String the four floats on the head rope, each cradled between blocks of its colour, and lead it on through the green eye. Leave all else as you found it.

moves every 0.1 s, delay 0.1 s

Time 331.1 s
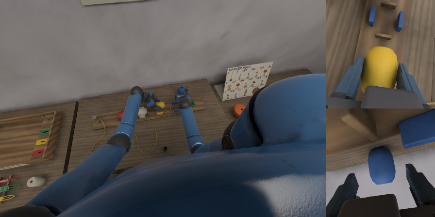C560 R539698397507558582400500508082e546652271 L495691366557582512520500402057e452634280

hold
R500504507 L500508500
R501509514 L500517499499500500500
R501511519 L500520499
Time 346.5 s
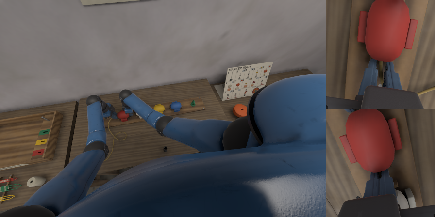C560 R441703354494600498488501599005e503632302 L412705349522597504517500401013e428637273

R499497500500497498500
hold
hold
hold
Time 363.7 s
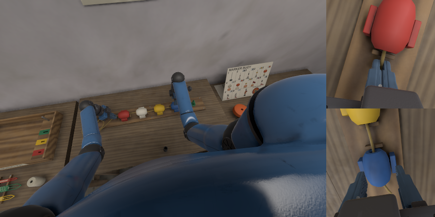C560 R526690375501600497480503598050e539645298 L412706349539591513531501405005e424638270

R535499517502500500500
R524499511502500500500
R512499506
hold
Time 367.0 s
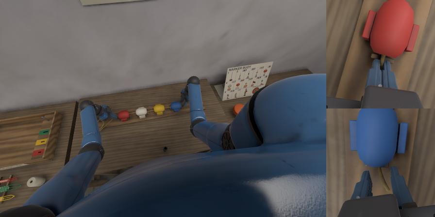C560 R540705376484598490458502591026e547644302 L412706349540591513530500405005e423637270

hold
hold
hold
L500500500500500500510
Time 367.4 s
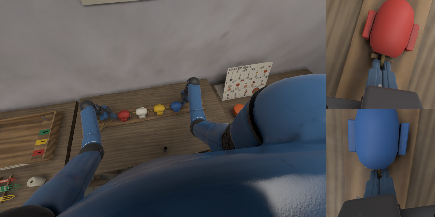C560 R541706376484598490457502590005e548644302 L412706349540591513530500405005e423637271

L500500500500500500508
hold
L500499500
hold
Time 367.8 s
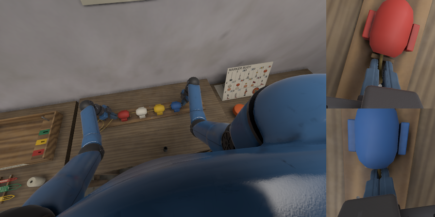C560 R541706376484598490457502590005e548644302 L412706349540591513530500405013e423637271

hold
hold
hold
hold
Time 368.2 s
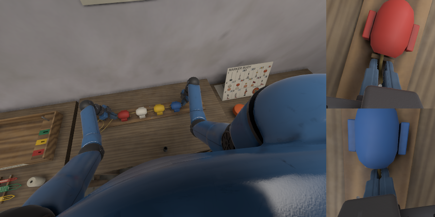C560 R541706376484598490457502590005e547644302 L412706349540591513530500405013e423637271

L499500499
hold
hold
hold
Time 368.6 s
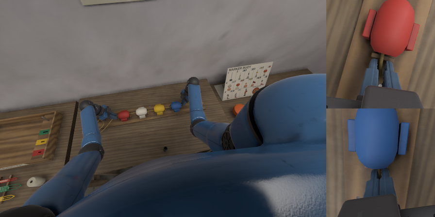C560 R541706376484598490457502590005e548644302 L412706349540591513530500405013e423637271

L500499500
R500500500500501500500
R509499500502507495500 L498501500
R520498499504515489500 L496503499500499500500
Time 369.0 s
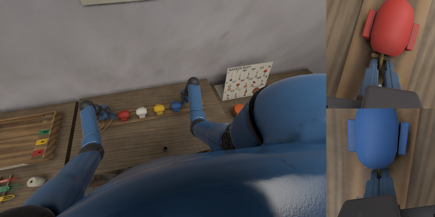C560 R541706376484598490458502591005e548644302 L412706349540591513530500405013e423637271

R523499499504517488500 L490504496498497504500
R521499499503513491500 L484504493496494509500
R518499501502507494500 L478504489494491514500
R514500502 L473504485492489518500
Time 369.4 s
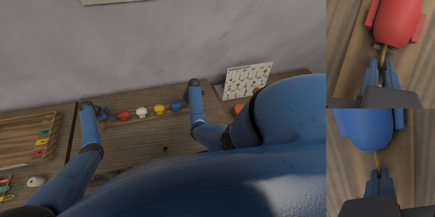C560 R550706376498600498479502598005e548646298 L407708347533593512535500406013e423638270

R511500502 L470503481491488519500
R509500501 L470502476491488517500
R509499501 L472501472493488512500
R508499502 L475500471496489506494
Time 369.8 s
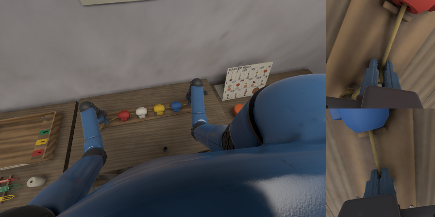C560 R555706377500600498480502598005e549646298 L394709339506600503551500414013e426641265

R505499501 L484500480499494502494
L495501493500499501494
R501500500 L500500501
hold
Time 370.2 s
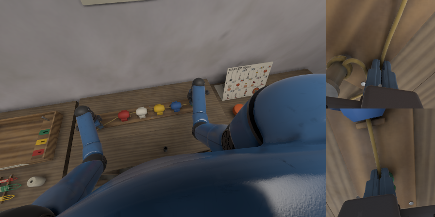C560 R557705378500600498480502598005e550645299 L387709331500600501560501420006e426643261

hold
hold
hold
hold
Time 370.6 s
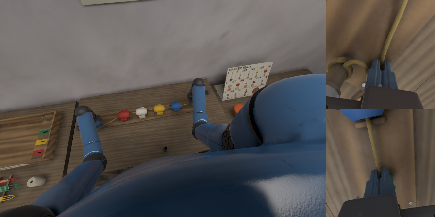C560 R557706378500600498480502598005e550645299 L387709331500600500559500419006e426643261

hold
R500500500500500500510 L501499501499500499500
R500500500500500500508 L502498502
L502498503500501500500
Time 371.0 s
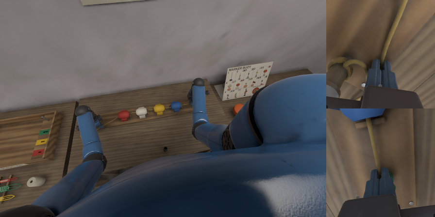C560 R557706378500600498480502598005e550645299 L387709331500600500559500419006e426643261

L503499505500502500500
L509498511501504499500
L516496518502506497500
L523495523505508492500
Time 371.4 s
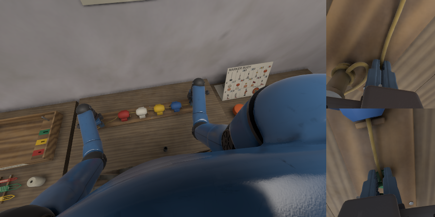C560 R557706378500600498480502598013e550645299 L390708334501600500556499417006e426642263

R500498500 L528494526508511487500
R499487500 L531496523509512482500
R499475499501500500540 L531497519510512480500
R503466499504500500540 L529498514508511482500
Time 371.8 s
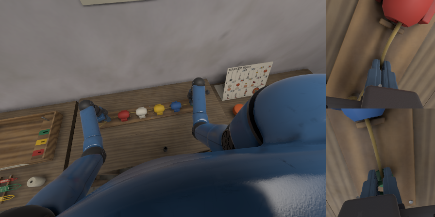C560 R557705377500600498480502598013e549645299 L400707343516598507545499411006e425639268

R509462497508500499540 L525499510505509487500
R519468496515500499540 L515499505503505493500
R529476495522500498540 L505499501
R533480494526500498536 L501499499
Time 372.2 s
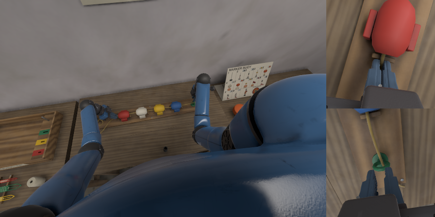C560 R560689377501600508480492598016e551648292 L412706349540591512531499405006e423637271

R533481494526500498500
R529482495523500497500
R523485496519501497500
R513492498510501499500
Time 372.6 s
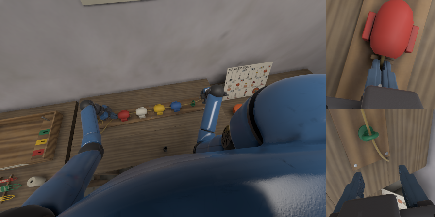C560 R574681375504590544480457588059e549652274 L412706349541590513530500405006e423637272

R504498500503500500500
hold
hold
hold
